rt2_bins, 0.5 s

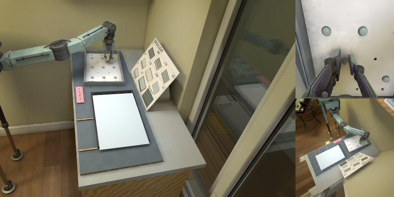R 870 220 45, 0 0 -100, -100 2 0, 18. Base. Camera 740 -1239 913, 24 74 -63, 97 -20 13

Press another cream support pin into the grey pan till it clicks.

0 121 116 151 128 128 128 211 128 128 128
